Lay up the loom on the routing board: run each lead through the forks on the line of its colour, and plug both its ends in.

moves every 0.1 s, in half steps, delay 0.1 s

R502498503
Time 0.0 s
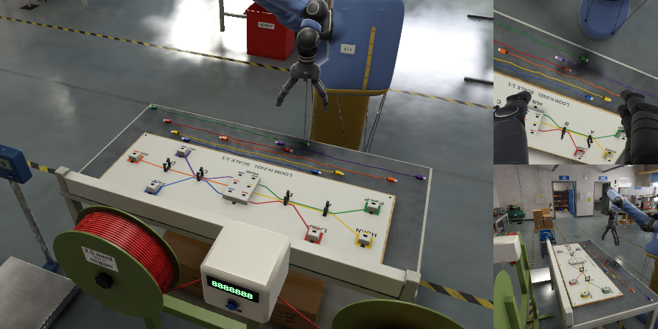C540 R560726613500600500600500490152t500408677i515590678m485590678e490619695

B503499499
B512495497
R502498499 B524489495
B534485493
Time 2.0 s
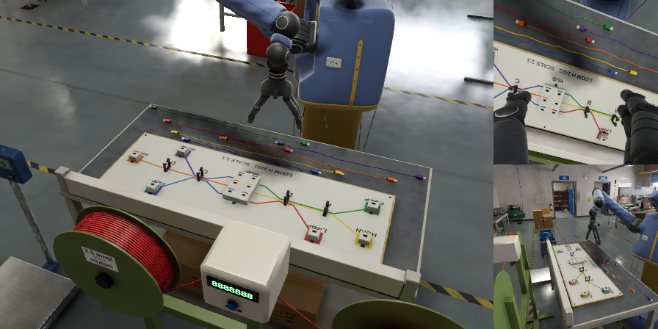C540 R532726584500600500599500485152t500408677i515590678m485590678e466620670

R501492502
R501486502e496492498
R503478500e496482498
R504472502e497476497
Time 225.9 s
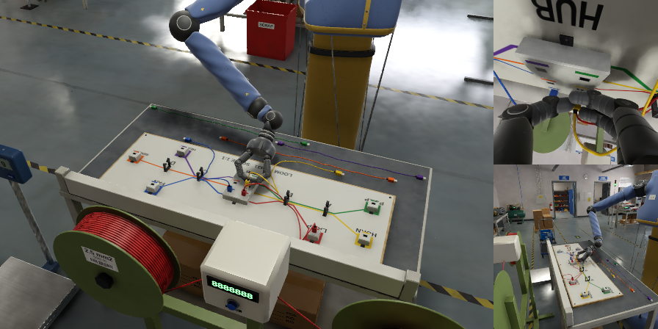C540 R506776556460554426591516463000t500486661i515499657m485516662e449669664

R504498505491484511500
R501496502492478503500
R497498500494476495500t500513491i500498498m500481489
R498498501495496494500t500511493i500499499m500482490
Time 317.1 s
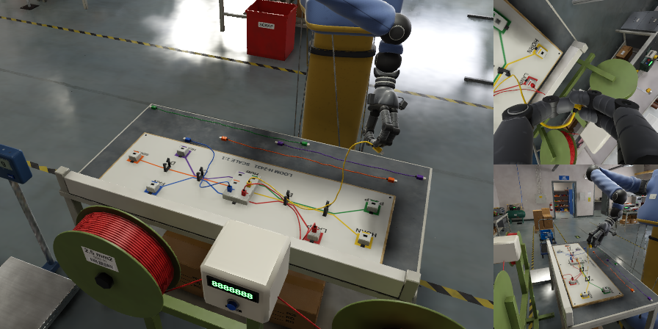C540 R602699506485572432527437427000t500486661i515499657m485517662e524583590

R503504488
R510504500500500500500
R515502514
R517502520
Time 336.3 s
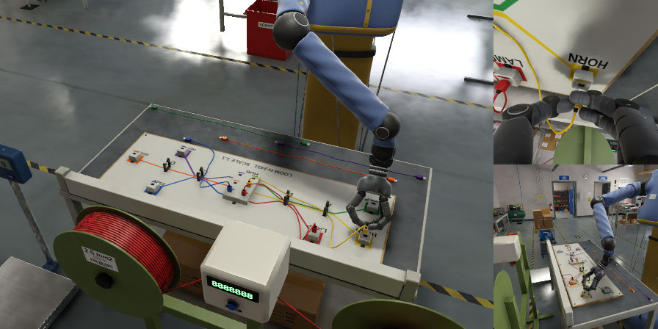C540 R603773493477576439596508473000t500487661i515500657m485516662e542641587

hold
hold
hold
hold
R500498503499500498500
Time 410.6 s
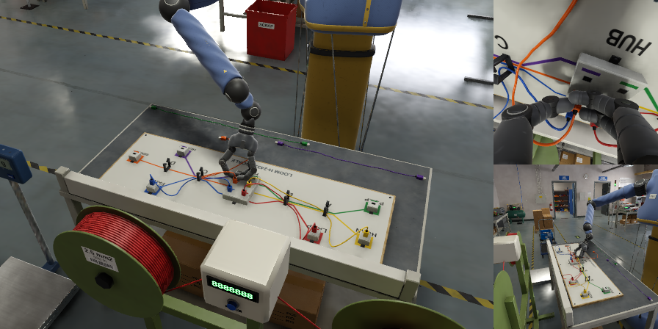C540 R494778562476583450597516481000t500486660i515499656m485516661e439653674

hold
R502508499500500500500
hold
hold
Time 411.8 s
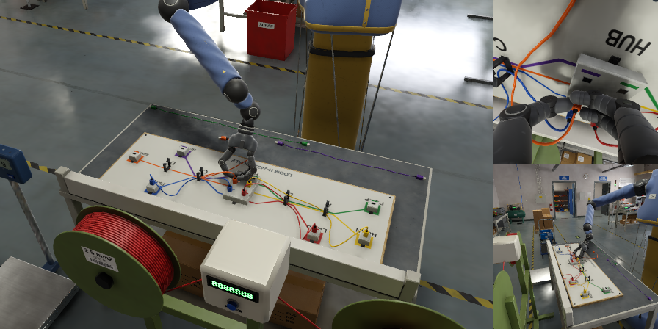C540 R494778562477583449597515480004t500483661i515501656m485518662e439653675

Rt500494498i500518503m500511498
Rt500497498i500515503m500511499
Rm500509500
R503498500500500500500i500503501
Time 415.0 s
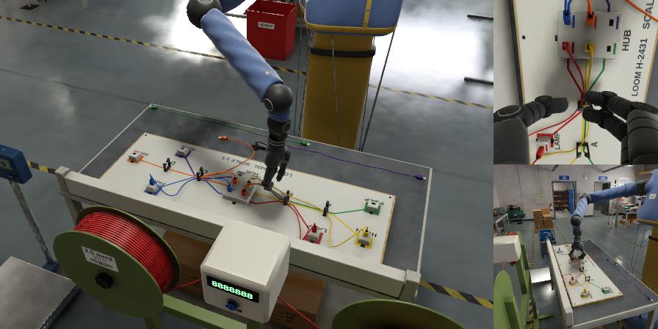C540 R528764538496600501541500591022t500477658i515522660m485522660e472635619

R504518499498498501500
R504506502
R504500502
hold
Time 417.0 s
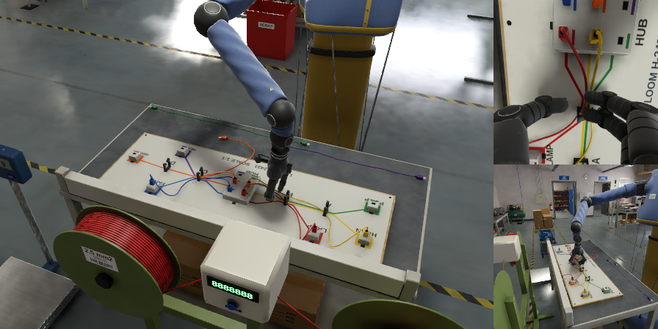C540 R530776538495600502540500592022t500477658i515522660m485522660e478643616

R504522502
R503522500
R501522502
R504522505
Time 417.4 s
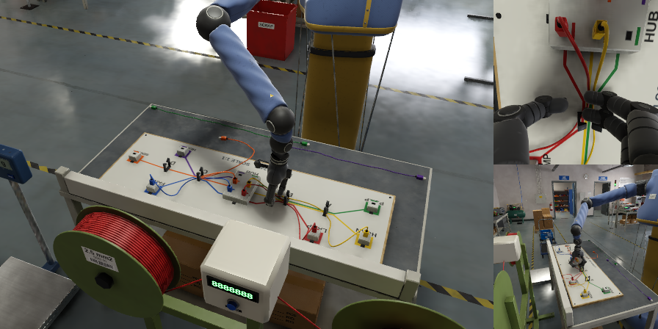C540 R530782538495600503540500592022t500477658i515522660m485522660e480646615

R503516508
R504508509
R507500513
R507492513
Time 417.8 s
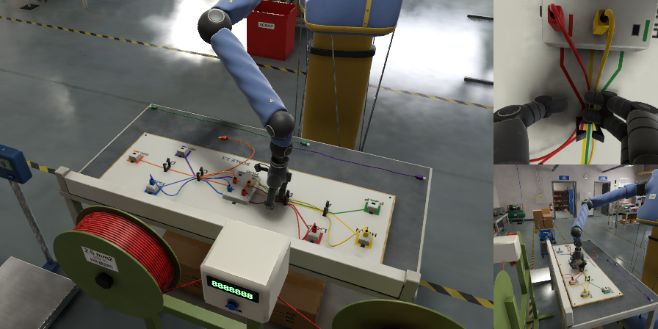C540 R530786539495600502540500592022t500477658i515521660m485521660e480649616

R504482509
R504472505i500500501
R504464502
R504462502
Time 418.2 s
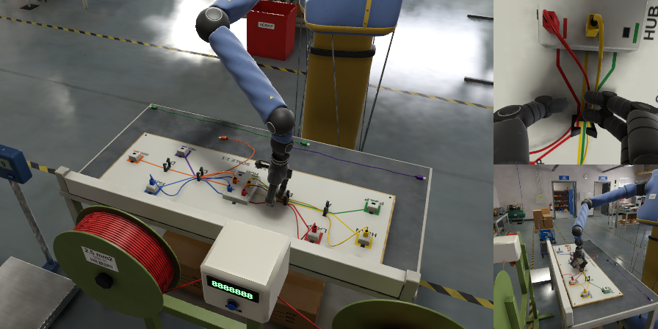C540 R531783540495600502540500592022t500477658i515521660m485522660e479647617

R501462502
R501460502
R501452502e496474495
R503450500
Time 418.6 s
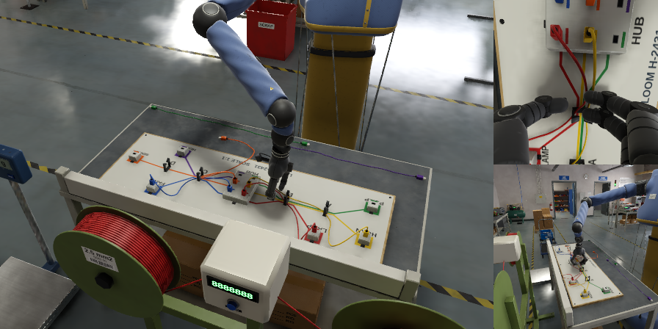C540 R531775541495600502540500592022t500477658i515521661m485522660e476643617

R504458502
R502468503
R501482502
hold
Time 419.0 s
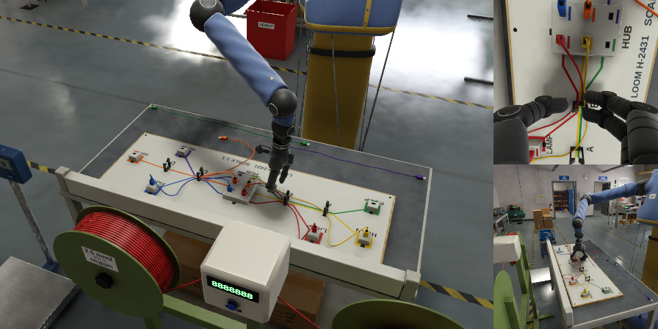C540 R531766541495600502540500592022t500477658i515521661m485522660e474638618

hold
hold
hold
R498488514498498501500t500498500i500503499m500503500
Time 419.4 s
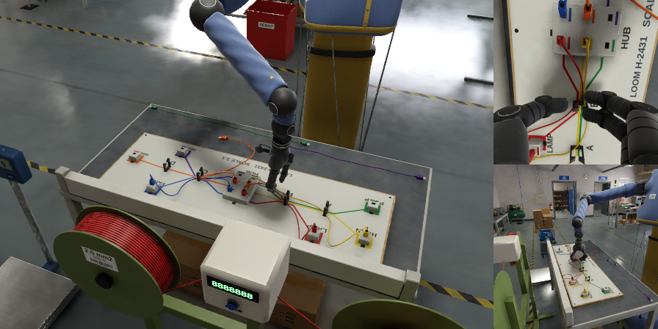C540 R531766540495600502540500592022t500477658i515521661m485522660e474638617

R490478527498496501500
R480464547494494502500m500502500
R471456566492490503500i500501500
R461454585494486505500
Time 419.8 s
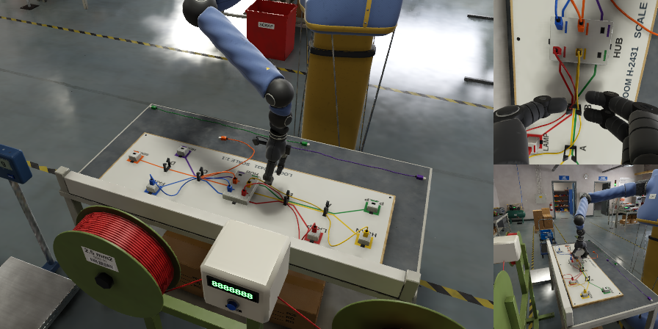C540 R527761548494600499536504593027t500475658i515524660m485524660e468635622

R457462598494484509500e433472568
R454480607495482514500e443476564
R454496610499482516500e454482556
R452508611501480519500e468470538
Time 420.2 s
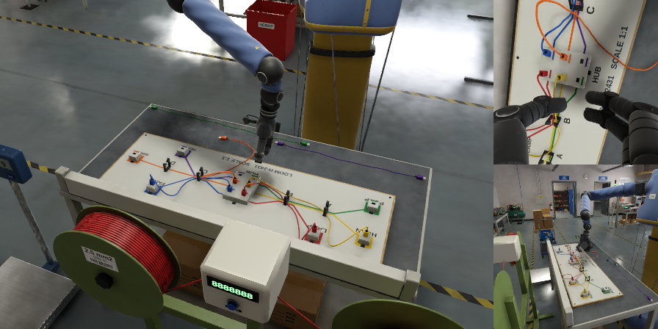C540 R517755569486599492523511597027t500475658i515524660m485524660e454629637

R452512611504480522500e475476530
R452514611506480525500e487470512
R451516612507482527500e498478501
R451514612510482527500e498494501
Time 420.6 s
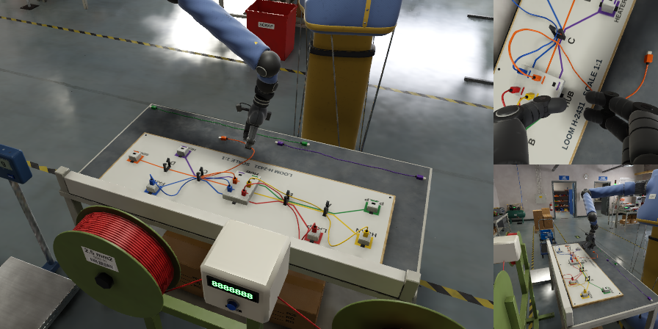C540 R506758593472595491507512599027t500475658i515524660m485524660e448623644

R452516614513484528500e509496486
R454524610514486527500e522498469
R453530606516488525500e524510468
R452540601519494523500e516536481
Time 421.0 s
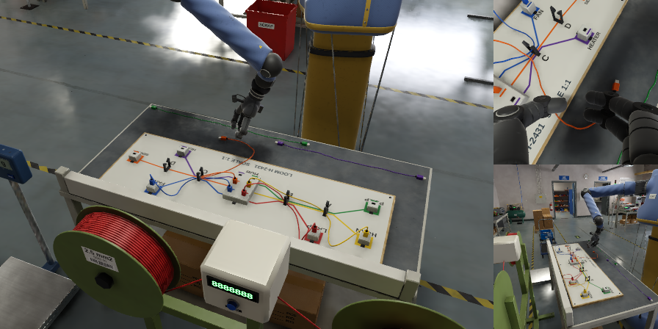C540 R494763618455589494493503600027t500475658i515524660m485524660e449621642

R457550598520498518500e514552492
R462562587519500513500e510554497
R468564572515502511500
R479558552510502507500
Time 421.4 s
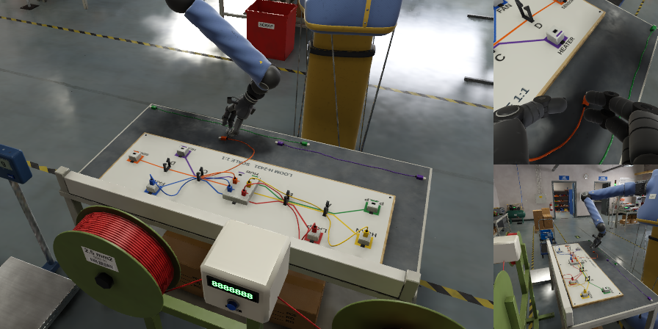C540 R484775638445584505491489599027t500475658i515524660m485524660e452630640

R487548534508502504500
R495532516
R500518507
hold
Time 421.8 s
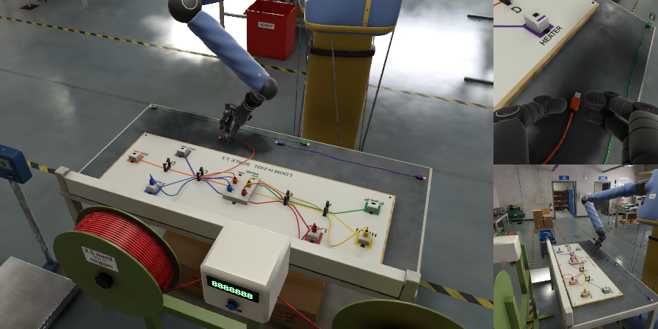C540 R481785644443582509493484598027t500475658i515524660m485524660e454639639

hold
hold
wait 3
R501498502t500502500i500497500m500498500
R501502502t500504499i500498499m500498499
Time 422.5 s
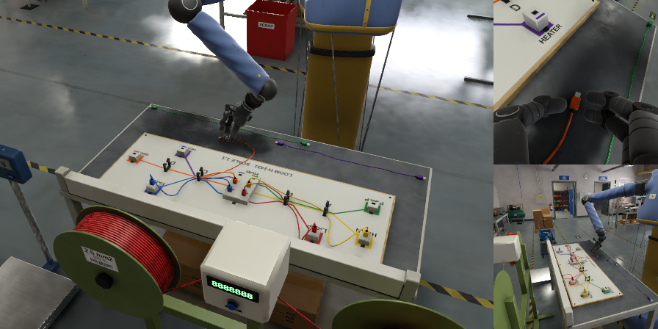C540 R481785644443582509493484598027t500475658i515524660m485524660e454639639

R501506502500502500500t500502500i500498500m500498500
R501508502t500504499i500497499m500497499
R501508502t500499501i500501501m500500501
R503508500t500503499i500497499m500497499
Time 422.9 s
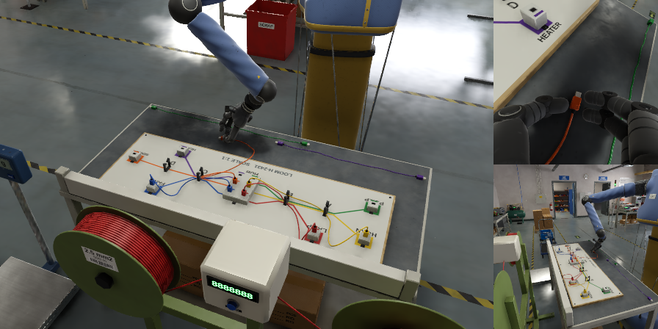C540 R481787644444582510494484599022t500478658i515522659m485522659e454640640

R503506500t500498501i500500501m500501501
R504506502
R504508502t500498501i500501501m500501501
R502508503
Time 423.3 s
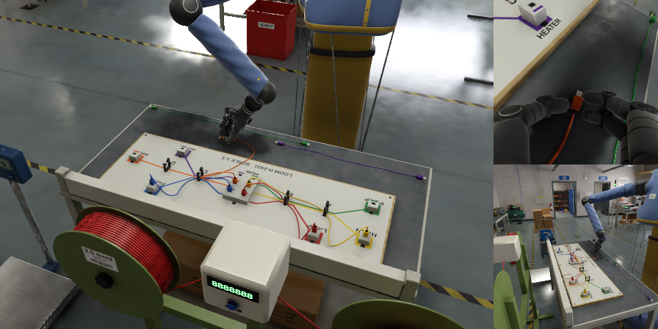C540 R481789644444582510494484599021t500478658i515521660m485521660e455642639

R501508502
R501508502
R503508500
R503496500
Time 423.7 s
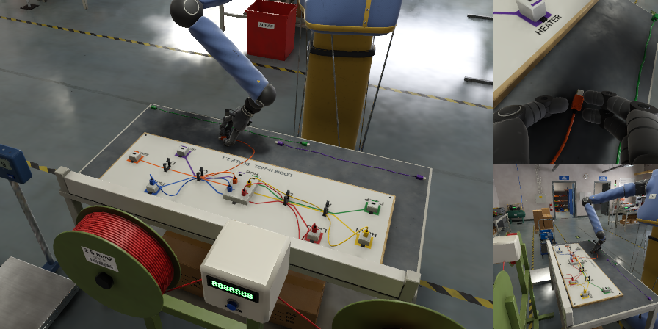C540 R481791644444582510494484598022t500477659i515521660m485522659e455643639

hold
hold
hold
hold
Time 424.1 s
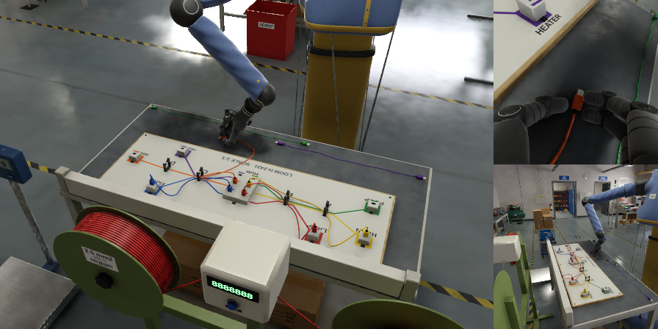C540 R481791644444582510494484598022t500477659i515521660m485522660e455643640

hold
Rt500506500i500495500m500495500
hold
R504496502i500495500m500495500
Rt500503500i500495500m500495500
Rt500503500i500495500m500495500
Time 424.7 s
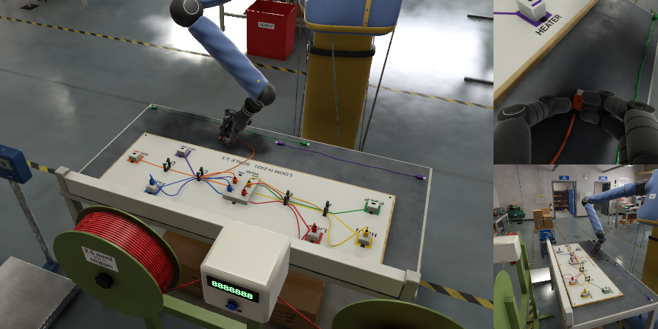C540 R481791644444582510494484599012t500482659i515517660m485518660e455643640

R501498502i500495500m500495500
Rt500498500i500495500m500501500
Ri500495500m500501500
Rt500501499i500500499m500499500
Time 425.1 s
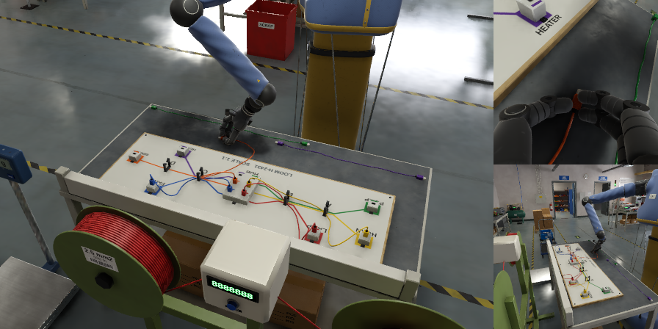C540 R481791644444582510494484599008t500483659i515512660m485515660e455643640

Rt500505498i500499499m500496499
Rt500508496i500497497m500494498
Rt500508496i500495497m500493497
Rm500492497
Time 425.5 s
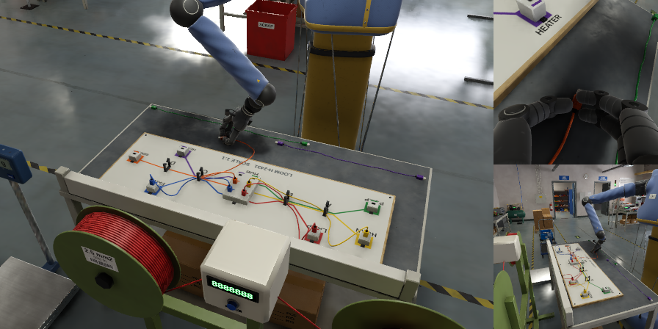C540 R481791644444582510494484599006t500484659i515509659m485516660e455643640

hold
Rt500508496m500491496
Ri500499500
hold
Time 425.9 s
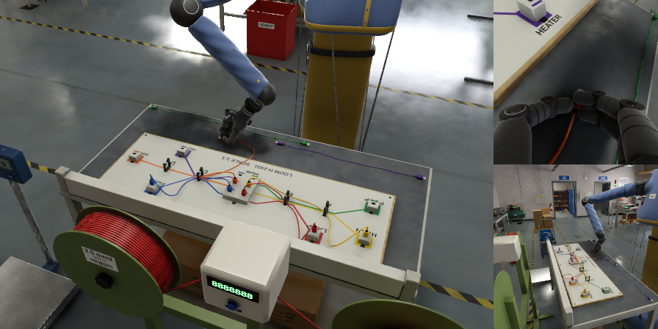C540 R481791644444582510494484599004t500485659i515505657m485516660e455643640

R501494502t500512493i500496498m500487494
R501486502t500516490i500493496m500484492
R502476503498502501500t500514491i500495497
R502464506497504500500t500511493i500498500m500485492
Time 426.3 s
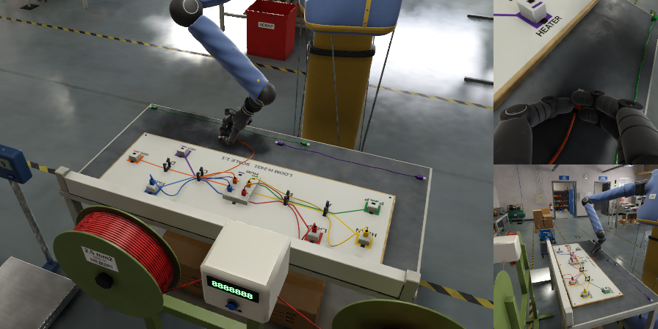C540 R481790644444582510494484599001t500486659i515502655m485517661e455642640

R494454512495508496500t500507496i500503503m500487494
R482446523490516493500
R475450533486522488500e433438591
R473460537483526487500t500508495i500501500e432440604
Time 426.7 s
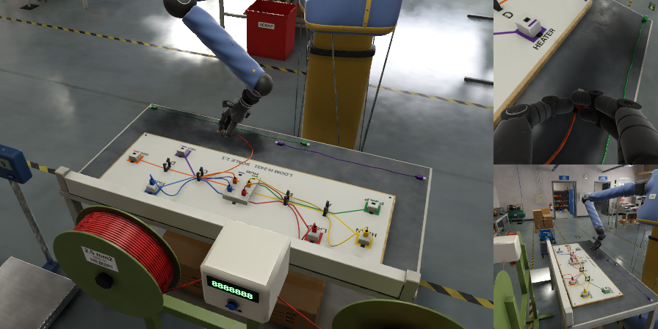C540 R479781647447584510500489599001t500486659i515502657m485517661e447635648

R473466537482528486500t500507495e432450628
R475470538482528486500t500509494i500499499m500486493
R475472538482526489500t500508495m500487494
R474472536480526490500t500507496i500500501m500488494
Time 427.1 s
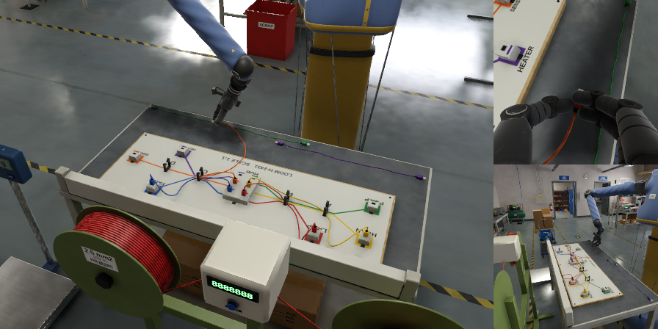C540 R473774654458590508520500598001t500486659i515503657m485517661e433624673

R475472538480528490500i500500501m500487493
R475474538480528490500t500509495i500499500m500486493
R477474536481528491500t500508495i500499499
R474472536480528492500m500487493
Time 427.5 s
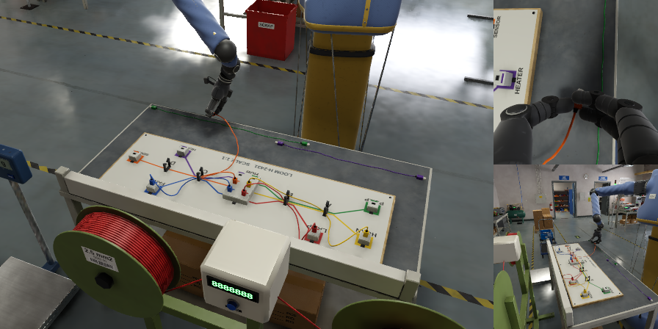C540 R467769662466594503540512591001t500486659i515503657m485516661e425619705

R474472539479526495500t500507496i500501500m500488494
R473470544479526495500t500508495i500501500m500487493
R471468546482526496500t500510494i500499499m500485492e520490664
R466466552482526499500t500512492i500497498m500484491e527478656
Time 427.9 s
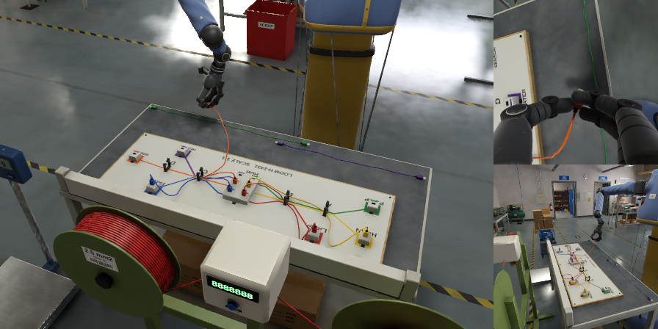C540 R461763670470595496559522578001t500486659i515503657m485516661e424617739

R462462557481524501500t500509494i500499499m500486492e534460646
R455454564482524503500t500508495i500500501e545450648
R448444572484522505500i500501501m500486493e556446655
R446442579486520508500t500507496i500502501m500487493e565452651
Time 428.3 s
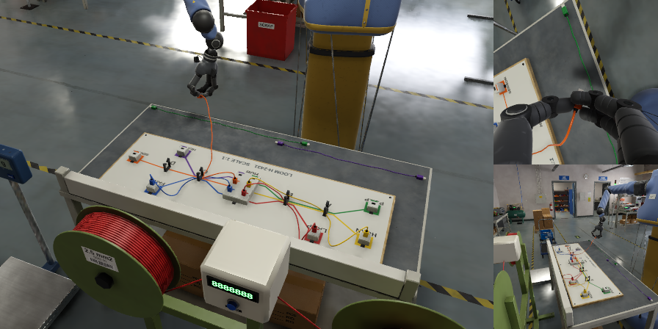C540 R453756682469595489572530563001t500486659i515501656m485517661e431610770

R441444582493516510500i500501500e571462636
R434446583498510511500e574466622
R423456571502504513500e562470593
R413472553507500513500e539480553
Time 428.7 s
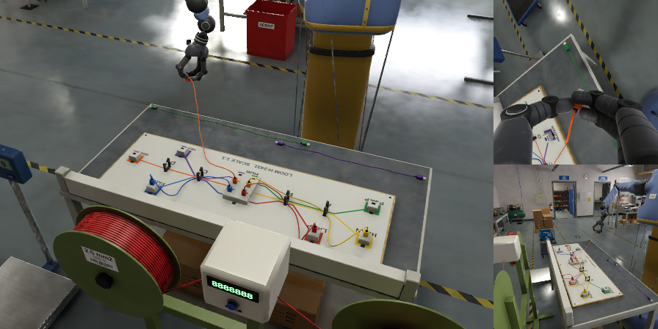C540 R439744699462592488576539552001t500486660i515503657m485516661e446600799

R403496526511496512500t500508495i500499500m500486492e506498508
R394520500514490509500t500510494i500498499m500485491e480510472
R393538479515488507500t500512493i500497499m500483491e458520442
R395550465514486505500t500513492i500496498m500482490e448526424
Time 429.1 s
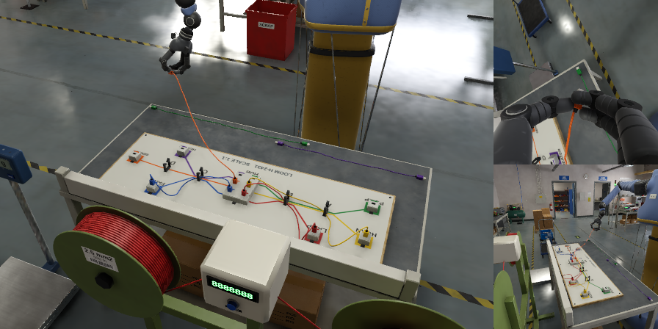C540 R417742707455589492571541557001t500486659i515502656m485516661e449598803

R407556461514486505500t500515491i500496498m500481489e449526416
R422554468512488506500t500515490i500496497m500480488e453526418
R443552482509492506500t500516490i500495498m500478488e465522431
R462550495505496504500
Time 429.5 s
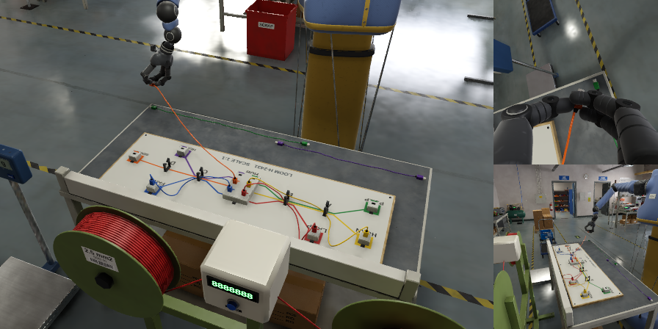C540 R396755700453588497564537568000t500486660i515500656m485517662e439603787

R478548506504498502500
R488546514502500503500
R492542516502500503500
R493536515502500503500t500517490i500495497m500477487
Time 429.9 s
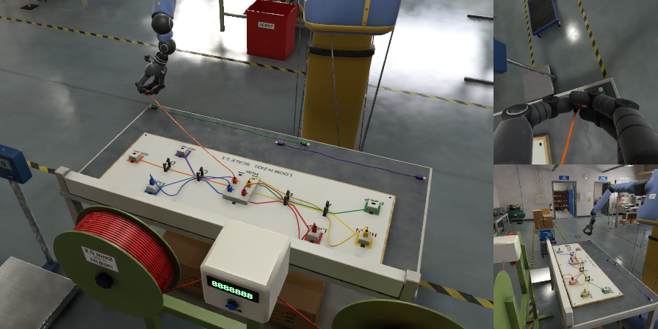C540 R389766701451587499562535570000t500486660i515499656m485517662e434606777

R494528512
R497518507
R502508506
R502500503
